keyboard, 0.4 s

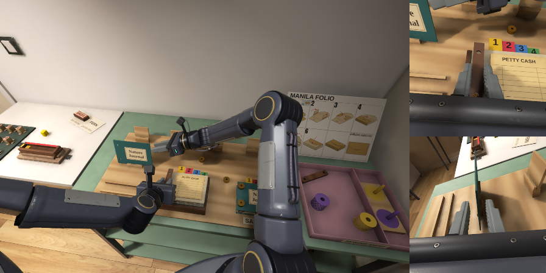R -200 596 525, -94 32 5, 14 26 96, 24. L -137 602 370, 10 62 78, 99 0 -13, 18. Base. Camera 713, 0 71 70, 100 0 0

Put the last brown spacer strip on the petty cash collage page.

R> a26 f9 w2 L> f10 w1 x3
